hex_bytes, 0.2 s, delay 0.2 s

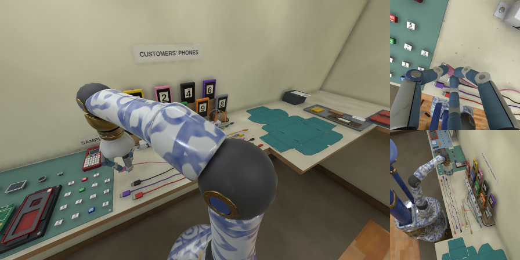R -238 363 301, -7 99 8, 95 4 31, 10, tips 0 -23 146, 8 2 145, -8 3 146. Base. Head -26 35. Camera 417, 0 57 82, 100 0 0

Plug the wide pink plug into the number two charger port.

8AA88F78C821A37676FFF800800800800800800800800800800800800800800
